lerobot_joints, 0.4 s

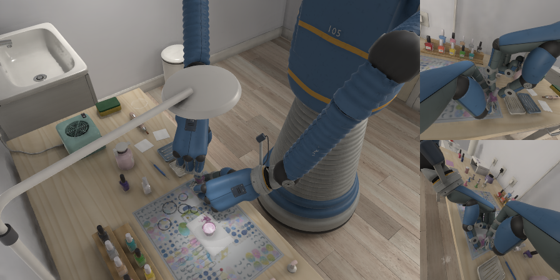R joints 104 9 44 79 92 17 -147, 772 36 81, 0 -1 -100, 72 69 -1, 0, tips 26 58 197, 30 92 199, 11 72 101, -18 69 90. L joints 99 11 15 86 -51 38 63, 773 49 26, 5 -77 -63, -100 -7 0, 11, tips 26 -48 197, 29 -97 199, 11 -72 101, -19 -69 90. Torso joints 281. Camera 1138 621 932, -40 -57 -72, -81 59 -1
{"right_j1.pos": 104.0, "right_j2.pos": 8.9, "right_j3.pos": 43.9, "right_j4.pos": 79.1, "right_j5.pos": 91.8, "right_j6.pos": 17.3, "right_j7.pos": -147.0, "right_grip.pos": 0, "right_thumb_x.pos": 26.3, "right_thumb_y.pos": 57.9, "right_thumb_z.pos": 196.8, "right_index_x.pos": 30.3, "right_index_y.pos": 92.4, "right_index_z.pos": 199.3, "right_middle_x.pos": 11.0, "right_middle_y.pos": 72.2, "right_middle_z.pos": 100.9, "right_ring_x.pos": -18.4, "right_ring_y.pos": 68.7, "right_ring_z.pos": 90.1, "left_j1.pos": 99.4, "left_j2.pos": 10.7, "left_j3.pos": 15.4, "left_j4.pos": 86.1, "left_j5.pos": -51.3, "left_j6.pos": 38.4, "left_j7.pos": 62.7, "left_grip.pos": 7, "left_thumb_x.pos": 26.3, "left_thumb_y.pos": -47.9, "left_thumb_z.pos": 197.0, "left_index_x.pos": 29.0, "left_index_y.pos": -97.3, "left_index_z.pos": 199.5, "left_middle_x.pos": 11.4, "left_middle_y.pos": -71.8, "left_middle_z.pos": 101.4, "left_ring_x.pos": -18.6, "left_ring_y.pos": -68.7, "left_ring_z.pos": 90.1, "t1.pos": 281.5}

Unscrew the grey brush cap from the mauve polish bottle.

{"right_j1.pos": 102.8, "right_j2.pos": 10.1, "right_j3.pos": 45.6, "right_j4.pos": 78.5, "right_j5.pos": 94.7, "right_j6.pos": 17.6, "right_j7.pos": -152.7, "right_grip.pos": 0, "right_thumb_x.pos": 27.7, "right_thumb_y.pos": 67.5, "right_thumb_z.pos": 194.1, "right_index_x.pos": 31.6, "right_index_y.pos": 83.4, "right_index_z.pos": 196.5, "right_middle_x.pos": 11.0, "right_middle_y.pos": 72.2, "right_middle_z.pos": 100.7, "right_ring_x.pos": -18.4, "right_ring_y.pos": 68.8, "right_ring_z.pos": 90.0, "left_j1.pos": 99.5, "left_j2.pos": 10.7, "left_j3.pos": 15.4, "left_j4.pos": 86.1, "left_j5.pos": -51.4, "left_j6.pos": 38.3, "left_j7.pos": 62.8, "left_grip.pos": 0, "left_thumb_x.pos": 28.5, "left_thumb_y.pos": -60.9, "left_thumb_z.pos": 194.7, "left_index_x.pos": 30.8, "left_index_y.pos": -85.3, "left_index_z.pos": 196.0, "left_middle_x.pos": 11.3, "left_middle_y.pos": -71.4, "left_middle_z.pos": 102.1, "left_ring_x.pos": -18.5, "left_ring_y.pos": -68.7, "left_ring_z.pos": 90.0, "t1.pos": 281.4}
